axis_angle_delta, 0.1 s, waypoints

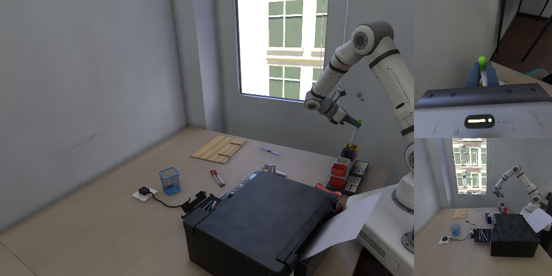R 504 -112 216, -30 -79 -54, -93 36 0, 13. Base. Camera -523 786 785, 88 -19 -43, -26 -96 -9

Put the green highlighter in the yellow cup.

position: 0.1 0.3 -3.0; rotation: -0.41 0.86 0.29 0.1; gripper: 0.8
base: 0.0 0.0 0.0
